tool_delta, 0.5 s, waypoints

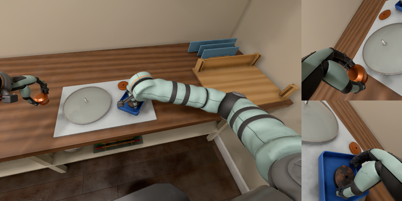R -55 489 378, 0 100 0, -38 0 93, 61, tips 12 2 105, 18 76 105, 3 76 105. L -370 405 314, 0 100 0, -15 0 -99, 38, tips 13 -12 105, 18 -63 105, 3 -63 105. Base. Camera 523, 4 79 61, 100 -5 0

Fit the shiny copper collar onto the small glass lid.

R504543471500500475508t500497500i500504500m500504500 L500500500500500500485t502479496i499514497m501507498 B500500500
